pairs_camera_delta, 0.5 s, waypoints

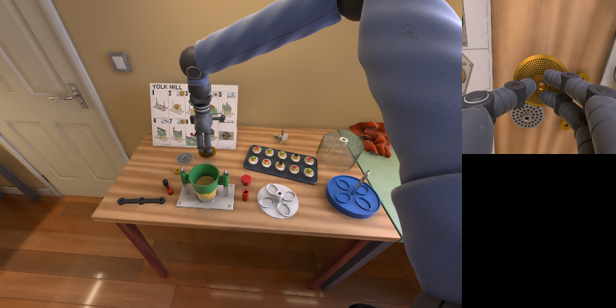R -105 -30 821, 0 74 68, -1 68 -74, 6, tips 0 -15 176, 15 15 178, -15 12 178. Base. Camera 620, 0 -74 -67

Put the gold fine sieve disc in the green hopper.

position x=+8 y=-5 z=-117 rotation rx=-0.3 ry=+0.1 rz=-0.1 grip=-6 thumb thumb_x=+0 thumb_y=+8 thumb_z=-3 index index_x=+0 index_y=-6 index_z=-2 middle middle_x=+0 middle_y=-7 middle_z=-2 | base forward=+0 left=+0 turn_left=+0.0
